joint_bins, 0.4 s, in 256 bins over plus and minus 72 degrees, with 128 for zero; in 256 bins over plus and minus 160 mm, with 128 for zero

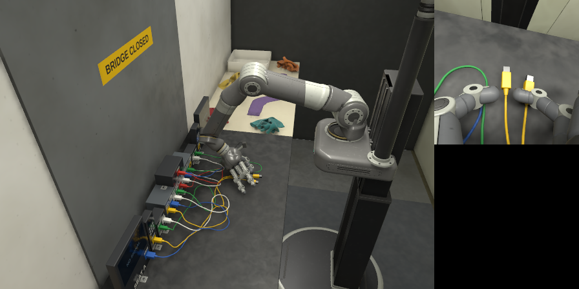R joints -14 66 -17 91 -10 88 -137, 424 14 13, -74 0 -68, -11 99 12, 19, tips 0 -23 158, 30 122 160, 0 19 159, -30 121 160. Torso joints 869. Camera 225 1206 1047, 24 -78 -58, -96 -27 -3

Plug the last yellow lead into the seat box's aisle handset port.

128 127 128 130 129 126 129 34 128 128 128 128 128 128 128 128 129 128 129 128 128
